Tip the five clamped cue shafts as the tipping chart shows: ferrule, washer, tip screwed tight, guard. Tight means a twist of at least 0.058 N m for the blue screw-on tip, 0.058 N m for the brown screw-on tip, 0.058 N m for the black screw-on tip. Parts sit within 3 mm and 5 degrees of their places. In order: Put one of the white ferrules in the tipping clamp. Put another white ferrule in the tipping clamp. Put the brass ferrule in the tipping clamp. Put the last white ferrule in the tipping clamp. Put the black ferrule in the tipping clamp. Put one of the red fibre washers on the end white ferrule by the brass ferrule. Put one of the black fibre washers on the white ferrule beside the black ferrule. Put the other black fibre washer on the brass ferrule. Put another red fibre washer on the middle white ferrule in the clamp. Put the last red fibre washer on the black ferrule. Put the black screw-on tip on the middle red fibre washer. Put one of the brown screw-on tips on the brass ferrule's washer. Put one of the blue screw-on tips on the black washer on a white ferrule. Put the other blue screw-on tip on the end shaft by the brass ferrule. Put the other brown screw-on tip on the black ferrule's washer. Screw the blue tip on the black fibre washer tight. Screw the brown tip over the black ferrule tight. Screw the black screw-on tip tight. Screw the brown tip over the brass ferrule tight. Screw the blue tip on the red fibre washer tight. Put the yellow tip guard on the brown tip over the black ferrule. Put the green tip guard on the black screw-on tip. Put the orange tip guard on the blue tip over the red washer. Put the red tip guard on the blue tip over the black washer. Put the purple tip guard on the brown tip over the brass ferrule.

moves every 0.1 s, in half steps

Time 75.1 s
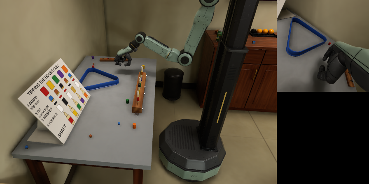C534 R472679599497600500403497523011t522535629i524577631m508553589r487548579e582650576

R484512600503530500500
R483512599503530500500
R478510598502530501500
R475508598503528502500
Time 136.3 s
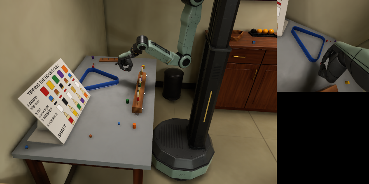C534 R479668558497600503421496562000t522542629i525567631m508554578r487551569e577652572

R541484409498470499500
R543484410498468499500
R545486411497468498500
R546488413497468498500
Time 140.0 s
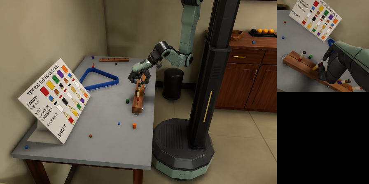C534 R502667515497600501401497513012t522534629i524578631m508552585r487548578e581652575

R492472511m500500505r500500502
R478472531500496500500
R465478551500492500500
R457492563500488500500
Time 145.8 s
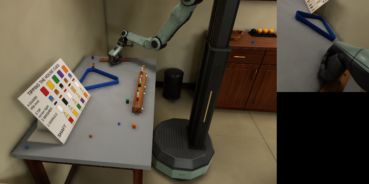C534 R453698642498600497424497436001t522541627i525568629m508553586r487548576e538636609

Rm500500496r500500497
Rm500500496r500500497
Ri500495498m500500496r500501497
R502492494m500500496r500501497
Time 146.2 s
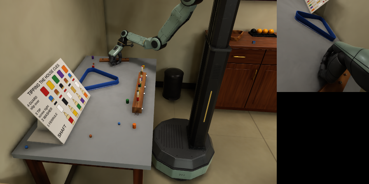C534 R453697642498600497424497436000t522541628i524568630m508553580r487549572e538636609

R507476488
R513466472500496500500i501495498m500501497r500501497
R521464451500490500500
R528468431500484500500
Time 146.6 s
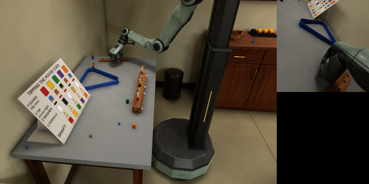C534 R456691635498600498426497433001t522541628i525568631m508554577r487550569e542639605

R532472415500478500500t500505498m500501499r499502499
R535476404498478499500
R535480401498480499500
R532480402498480499500
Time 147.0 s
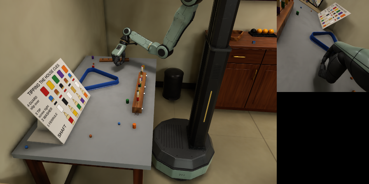C534 R465685613498600498438497421001t522541628i525568631m508554576r486552568e549645594

R527480401498482499500
R524480399498484499500
R521480396498486499500
R521480396497486498500
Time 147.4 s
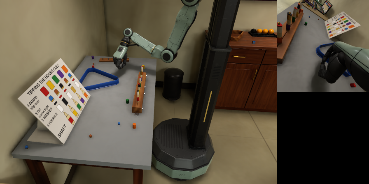C534 R470680591498600498448498415001t522541628i525568631m508555576r486552568e555649585

R520478398496488499500
R521478399497490500500
R526476400498490499500
R533474400498490499500
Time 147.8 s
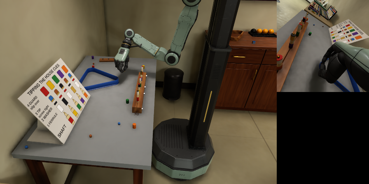C534 R474676571499600498454498411001t522541628i525568631m508555576r486552568e561650578

R539472405497492500500
R547468411497494500500
R557466418497494500500
R564466423497494498500
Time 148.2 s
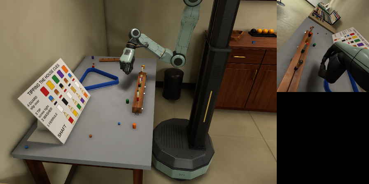C534 R487668550498600498459498409001t522541628i525568631m508555576r486552568e570652574

R569466426497494498500
R567470435497494500500
R559480446
R544492460498498499500
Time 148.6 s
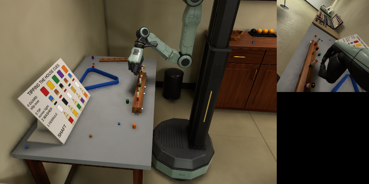C534 R501662536498600498462497407001t522541628i525568631m508555576r486552568e580652573

R527502473
R513508485
R506510495
hold
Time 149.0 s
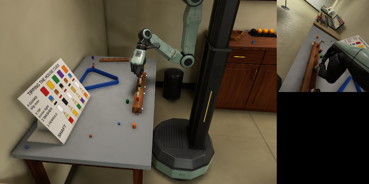C534 R504664534499600497462497407001t522541628i525568631m508555576r486552568e584652573

hold
R500500500
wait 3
R498504499
R498508499
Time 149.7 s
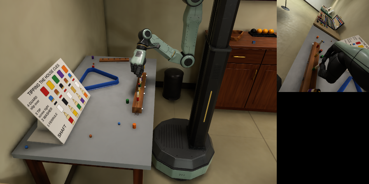C534 R503664534499600497462497407001t522541628i525568631m508555576r486552568e584652573

R498508499
R500506500
R500506500
R500508500
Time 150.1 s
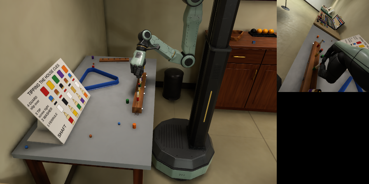C534 R503666533499600497463497407001t522541628i525568631m508555576r486552568e585652573

hold
R500504500
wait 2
R501504498t501503499i500497498
Rt500501500i500499500
R500504500t500499500i500501500
hold
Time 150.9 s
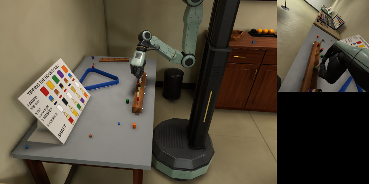C534 R503667533499600497463497407002t522540628i525568630m508555576r486552568e585652573

Rt500499500i500501500
Rt500499500i500501500
Rt500497500i499503500
Rt501493500i499509500m500499504r500499503
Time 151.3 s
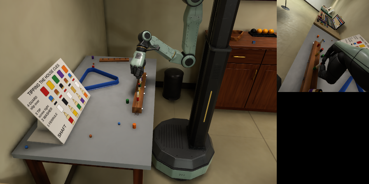C534 R503667533499600497463497407005t521538628i524570630m508555576r486552568e586652573

R495488506t501494501m500498508r500499506
R487478515t500498500m500498509r500499506
R469482532500506500500t500501500m500499508r500499506
R454494550500514500500t500502500m500500505r501498505
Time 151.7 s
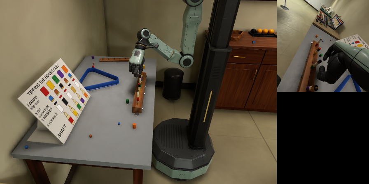C534 R500664537499600497461497408012t522534628i523578630m508552586r486550575e581652573

R444506563500522500500m500500503r501498505
R439512570500526500500m500500502
R437518573500528500500
R435520572502530501500
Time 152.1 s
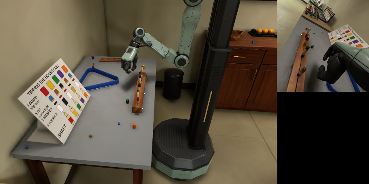C534 R487666552499600496445496417011t522535629i523578630m508552589r487548579e575652573

R435522572503530500500
R437522573503530500500
R437520573503530502500
R437518573503530502500
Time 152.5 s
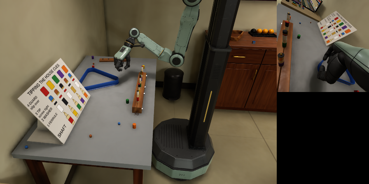C534 R473671568499600497427497431011t522535629i524578630m508552589r487548579e568651575

R437518573502530501500
R437520573502530501500
R437520573503530502500
R437518573503530502500
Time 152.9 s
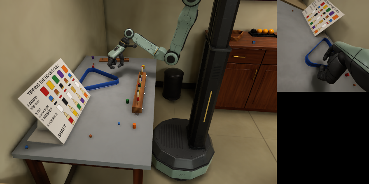C534 R459675584498600498414497449011t522535629i523578630m508552589r487548579e559650579

R438516571502530501500
R438516571502530501500
R435518572503530502500
R435518572503530502500
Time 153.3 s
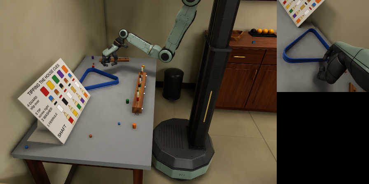C534 R445679600498600498405498470011t522535629i523578630m508552589r487548579e550647584

R437516573503530502500
R437514573503528502500
R435514572500528503500
R435514572500530503500
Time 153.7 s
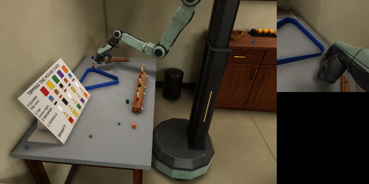C534 R431683616498600498400498491011t522535629i523578630m508552589r487548579e539642590

R437514573503530502500
R435514572503528502500
R435514572503528502500
R438516569503528502500
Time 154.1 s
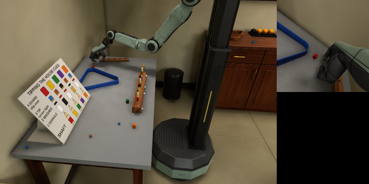C534 R417686632498600499401498513011t522535629i523578630m508552589r487548579e527634597

R445518559503524502500
R456518547503520502500
R471516533
R481514519502504501500
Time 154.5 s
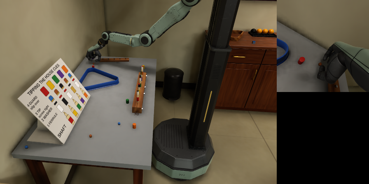C534 R407690643498600500404498526011t522535629i523578630m508552589r487548579e517625603

R490510510
R495508504
hold
hold
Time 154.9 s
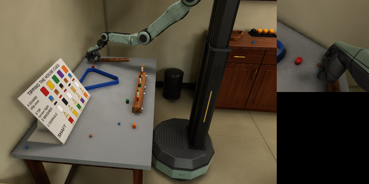C534 R406692644497600501404497527011t522535629i523578630m508552589r487548579e515623604

hold
R499504494
R499510492502500501500
R499518494
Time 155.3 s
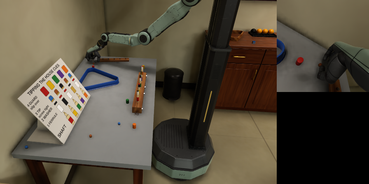C534 R406693643497600501404497527011t522535629i523578630m508552589r487548579e515623603

R500520497
R500518500
R500514500
R500508500
